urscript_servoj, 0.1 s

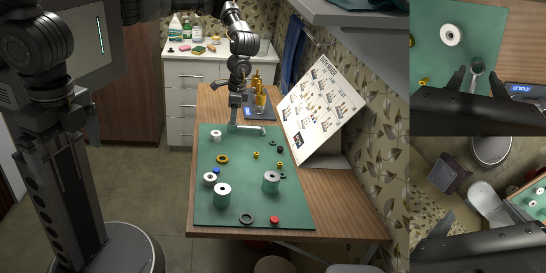R joints 143 38 -124 143 -59 25 -171, 350 -260 1210, 0 0 -100, 0 100 0, 110. L joints 89 62 -112 113 -68 -9 158, 419 418 955, 0 0 -100, -31 95 0, 54. Torso joints 858. Base. Camera 740 -531 1561, -34 74 -58, 90 44 4
servoj([2.4926, 0.6708, -2.1696, 2.5011, -1.0370, 0.4427, -2.9770]) # right
rq_move(0) # right
servoj([1.5556, 1.0773, -1.9625, 1.9707, -1.1934, -0.1612, 2.7526]) # left
rq_move(130) # left
set_torso([0.858])
set_base([0.000, 0.000, 0.0000])

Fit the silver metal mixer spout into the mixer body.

servoj([2.4925, 0.6712, -2.1698, 2.5006, -1.0372, 0.4428, -2.9779]) # right
servoj([1.5469, 1.0746, -1.9639, 1.9642, -1.1856, -0.1657, 2.7479]) # left
set_base([0.000, 0.000, 0.0004])
